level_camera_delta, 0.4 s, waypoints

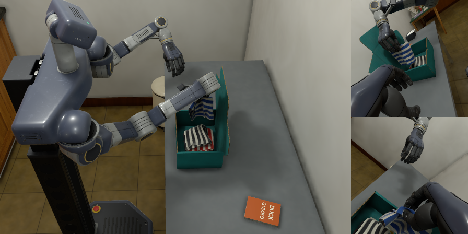R 93 1022 1181, -1 99 11, -9 -11 99, 0, tips 15 39 123, 22 55 125, 5 55 124, -13 50 122, -28 51 109. L -23 1043 1413, 9 98 -19, -43 21 88, 47, tips 15 -16 125, 21 -77 126, 4 -78 125, -13 -78 122, -28 -80 109. Base. Camera 2044, 0 69 72, 100 0 0

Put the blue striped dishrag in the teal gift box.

R502518431497516499499t502512495i499490496m500497499r500500500l500500500 L500500500500500500501t499500500i500500500m500500500r500500500l500500500 B500500500
